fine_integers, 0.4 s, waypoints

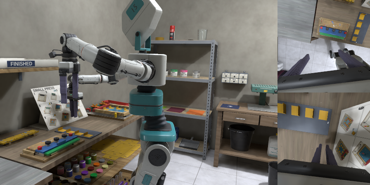R 554 -196 853, -1 0 -100, 94 -34 -1, 18. L 380 330 1079, 0 0 -100, 0 -100 0, 128. Base. Camera -7 1341 1275, 7 -99 -15, -100 -7 3
55429,-19600,85312,-25682,-18028,168,1802,37967,32990,107930,-31398,-1,-11,12800,0,0,0

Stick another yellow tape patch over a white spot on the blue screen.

59554,-6983,83417,-25667,-18048,73,1803,37968,32999,107920,-31414,-2,-5,12800,-1,2,3
